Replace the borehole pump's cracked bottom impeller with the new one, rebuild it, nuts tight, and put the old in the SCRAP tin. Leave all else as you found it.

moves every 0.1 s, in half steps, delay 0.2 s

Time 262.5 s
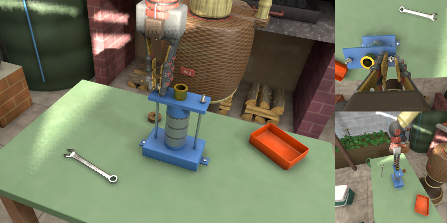C538 R497587380500600500405500532017e524455461

R497496527
R489496513
R483496490
R481498467
R477498455
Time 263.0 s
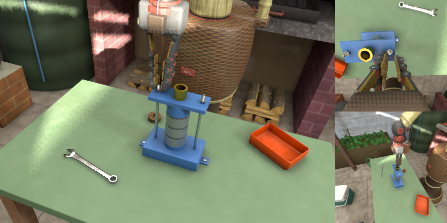C538 R498587384500600500405500532018e525453464

R482498459
R489496468
R497496480
R511498504
R521496532
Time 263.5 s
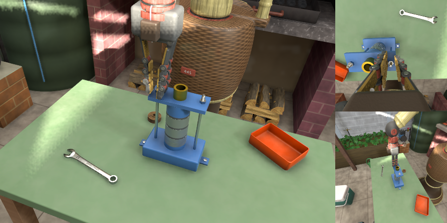C538 R495586375501600501405501532018e522457458

R520494547
R512496551
R504496542
R494496522
R489498506
